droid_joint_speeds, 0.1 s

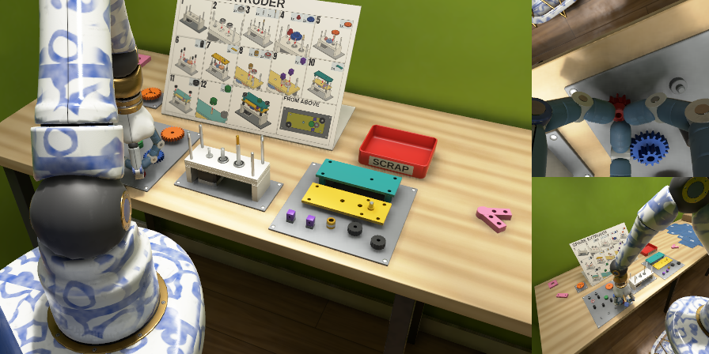R joints -19 32 6 118 -7 30 -1, 430 162 13, 1 0 -100, 86 51 1, 8, tips 0 -14 132, 10 6 132, -9 5 132. Torso joints 503. Base. Camera -343 -363 694, 75 25 -62, 31 -95 -1

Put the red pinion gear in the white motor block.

[0.03, -0.17, 0.03, 0.00, 0.03, 0.17, -0.03, 1.00, 0.000, 0.018, -0.010, -0.012, -0.009, -0.011, 0.014, -0.011, -0.011, 0.000, 0.000, 0.000, 0.00]
